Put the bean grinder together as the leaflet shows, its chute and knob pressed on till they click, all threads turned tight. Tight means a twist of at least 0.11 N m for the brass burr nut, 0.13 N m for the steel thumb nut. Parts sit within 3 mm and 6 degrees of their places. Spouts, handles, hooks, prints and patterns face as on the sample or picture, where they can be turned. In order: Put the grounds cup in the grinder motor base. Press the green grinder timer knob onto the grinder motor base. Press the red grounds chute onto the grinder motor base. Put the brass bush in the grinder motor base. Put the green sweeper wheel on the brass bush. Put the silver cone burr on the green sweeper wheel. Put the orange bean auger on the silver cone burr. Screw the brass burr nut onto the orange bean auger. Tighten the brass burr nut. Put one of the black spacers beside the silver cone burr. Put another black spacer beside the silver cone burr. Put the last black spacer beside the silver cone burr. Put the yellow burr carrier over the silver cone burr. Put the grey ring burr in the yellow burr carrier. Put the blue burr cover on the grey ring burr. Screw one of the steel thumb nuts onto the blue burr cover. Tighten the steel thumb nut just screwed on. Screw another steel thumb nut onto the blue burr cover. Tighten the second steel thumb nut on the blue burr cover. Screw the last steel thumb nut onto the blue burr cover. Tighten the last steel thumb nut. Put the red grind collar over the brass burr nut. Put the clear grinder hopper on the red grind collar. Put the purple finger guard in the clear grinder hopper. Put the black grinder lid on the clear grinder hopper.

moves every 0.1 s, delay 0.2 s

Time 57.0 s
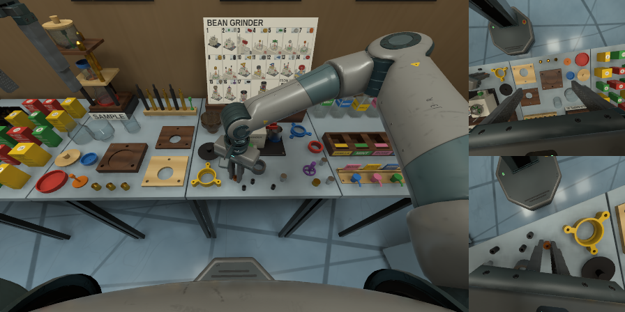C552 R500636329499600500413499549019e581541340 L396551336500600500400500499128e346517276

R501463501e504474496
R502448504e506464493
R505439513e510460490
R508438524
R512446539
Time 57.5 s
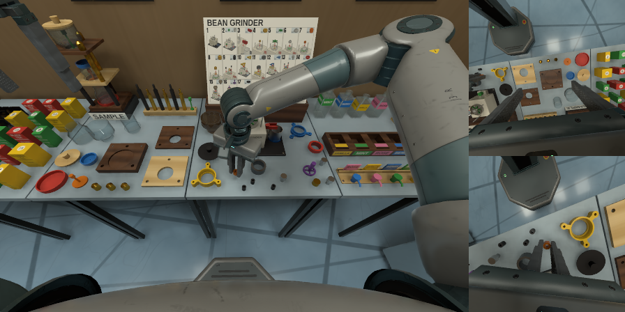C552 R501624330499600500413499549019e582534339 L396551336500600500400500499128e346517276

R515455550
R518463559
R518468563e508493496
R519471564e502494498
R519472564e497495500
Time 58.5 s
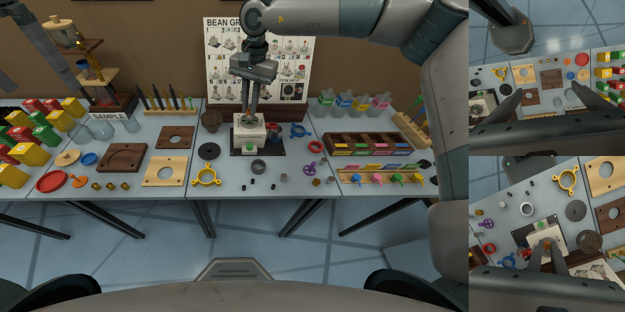C552 R513594373499600499413500549019e589522334 L396551336500600500400500499128e346517276

hold
hold
hold
hold
R501503498500500499500
R501507498
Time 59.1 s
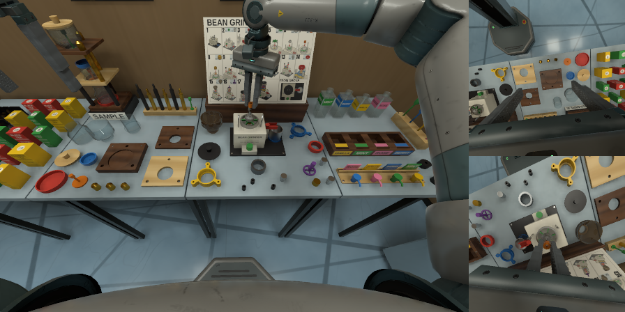C552 R514594380499600500413499549019e588523335 L396551336500600500400500499128e346517276

R501509498
R501510498
R501513498
R501516499
R501516499
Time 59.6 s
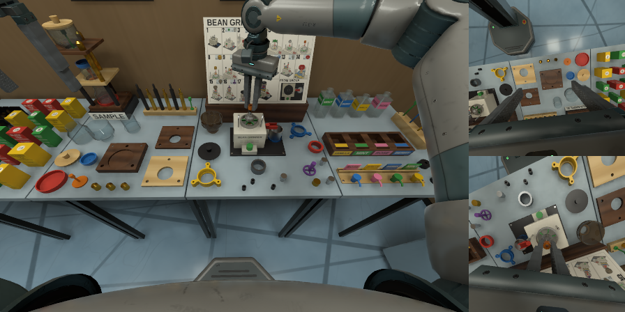C552 R514597380500600500413500549019e587524335 L396551336500600500400500499128e346517276

R501514499
hold
R501504498
hold
hold
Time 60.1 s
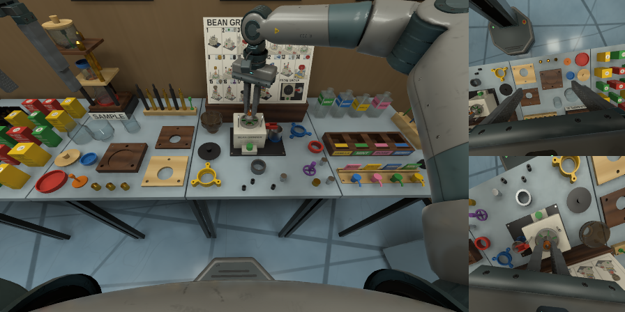C552 R514602380500600500413500549019e588527336 L396551336500600500400500499128e346517276

R501500499499500500510
R501500499499500500507
hold
hold
R501497499
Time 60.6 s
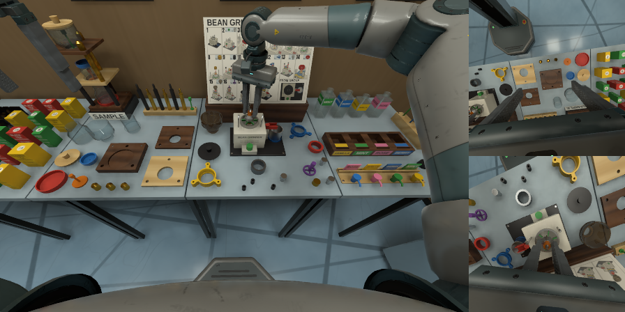C552 R514603380500600499413501549026e587528336 L396551336500600500400500499128e346517276

R501491499
R501483498
R503468496
R507458492
R517461484500495500500
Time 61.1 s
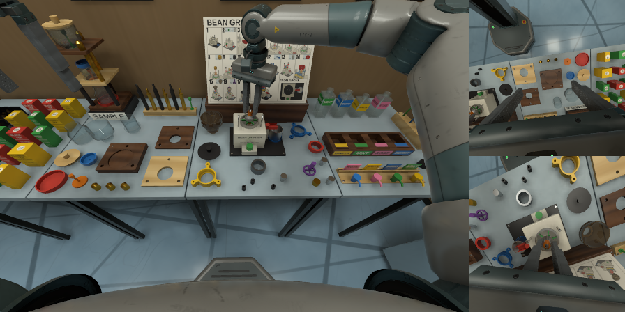C552 R514600379500600499413501549026e587525336 L396551336500600500400500499128e346517276

R526473475500489500500e529485486
R536494466500481500500
R542510461500476500500
R546522457500471500500
R546526456499468500515
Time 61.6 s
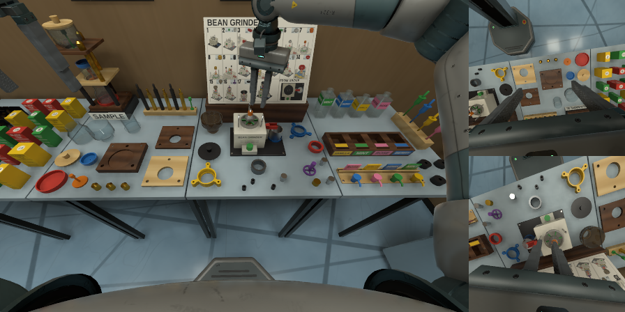C552 R521589373500600500409500541026e596520331 L396551336500600500400500499128e346517276

R546528455499466500500
R546528455499465500500e550520474
R546528455499464500500
R547528455499464500500
R547528455499465500500
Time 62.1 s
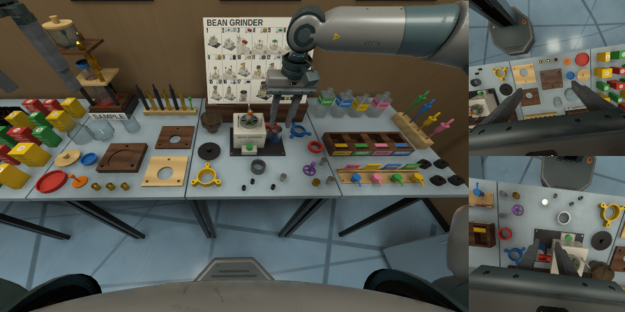C552 R540600354500600500400500493041e621528320 L396551336500600500400500499128e346517276

R546528455500466500500
R546529455500468500500
R545529456500470500500e541520458
R543531458499474500500
R539532462499479500500
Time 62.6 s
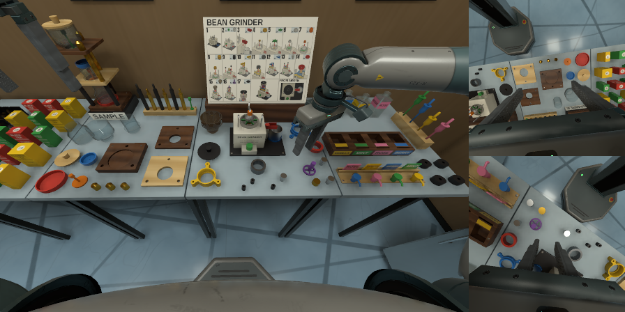C552 R557610338500600500413500451041e636536308 L396551336500600500400500499128e346517276

R529530471499486500500
R518525481
R508516491
R503508496
hold
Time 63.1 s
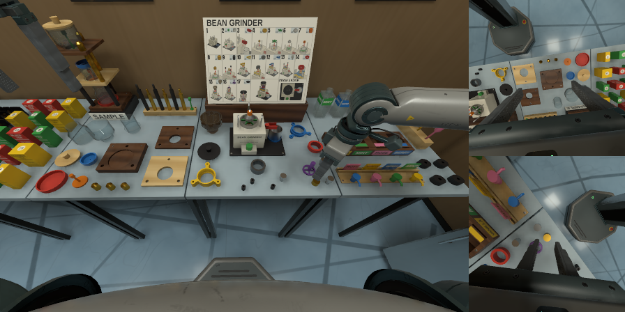C552 R571623325499600500429499429041e649544293 L396551336500600500400500499128e346517276

hold
hold
R500505499
R500512500501500499500
R500521500
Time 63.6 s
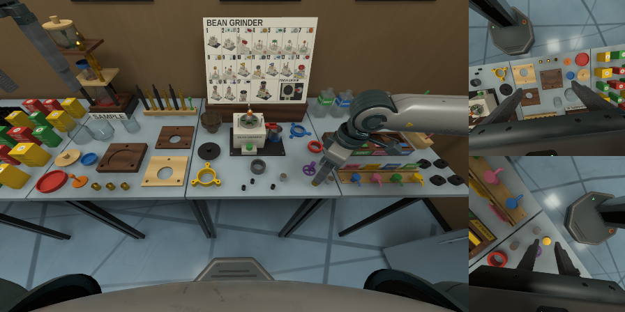C552 R572625324500600499430499429041e650545292 L396551336500600500400500499128e346517276

R500525500
R500523500
R500518499
R500510499
R500505499
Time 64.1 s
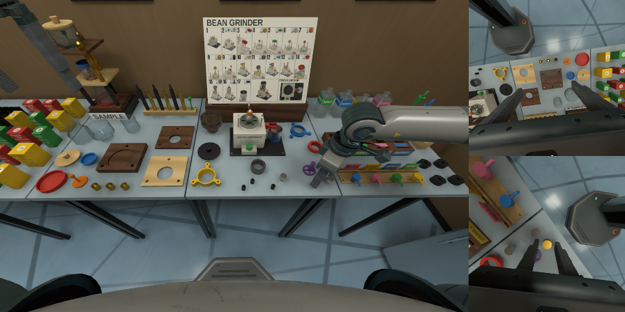C552 R572633324501600500430500429041e649549294 L396551336500600500400500499128e346517276

hold
hold
R500499499500500500480
hold
hold
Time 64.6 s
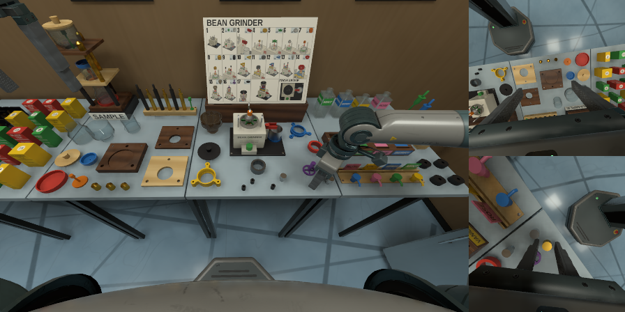C552 R572635324501600500430500429041e649551294 L396551336500600500400500499128e346517276

hold
hold
R500499499500500500496
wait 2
R500491499
R499481500e500488499 Le501499502
R495464505e497480504
R488451511e492472511
R477446521500501500500
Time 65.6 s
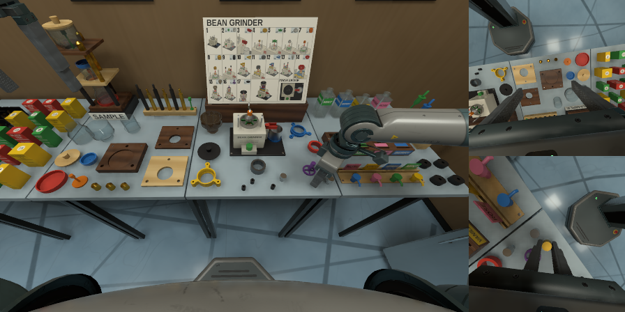C552 R571633324501600500430500429024e649549294 L396551336500600500400500499128e346517276

R467449530500502500500
R459458538500504500500
R454465543500504500500
R451469545501505500500
R450470545501505500500e450480543
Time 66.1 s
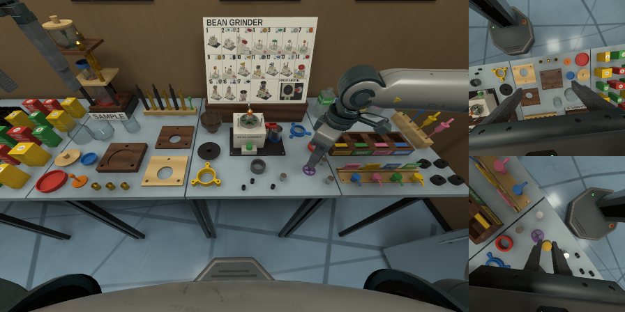C552 R561613335501600500428500431024e637537307 L396551336500600500400500499128e346517276

R450471545501505501500e448479539
R450471546501505501500
R451471546501505501500
R451471546501505500500
R451471546501505500500
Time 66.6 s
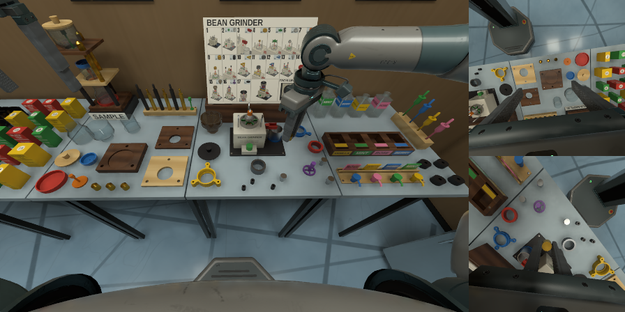C552 R543603352501600499424500435024e621530320 L396551336500600500400500499128e346517276

R451473546501505500500
R453478544501504500500
R456485541501503501500
R468497530
R481508519
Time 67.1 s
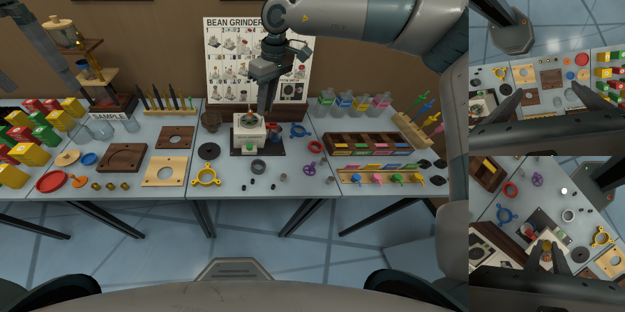C552 R521591373501600499419500441024e594525334 L396551336500600500400500499128e346517276

R492510508e487504505
hold
hold
hold
hold
